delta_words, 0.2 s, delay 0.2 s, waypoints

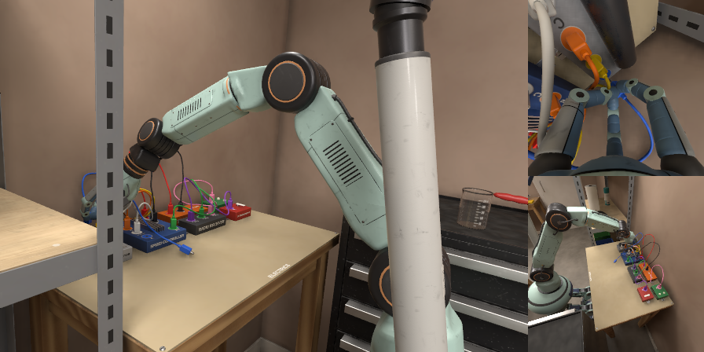R -390 279 806, -63 77 3, -77 -63 3, 2, tips 0 -3 141, 12 2 145, -12 1 145. Base. Camera 356, 1 19 98, 100 -8 0

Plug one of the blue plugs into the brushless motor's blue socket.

R right 2 down 11 near 1 tipaway 1 tipleft 3 close 2t500503498i481495490m520494490 B499501500
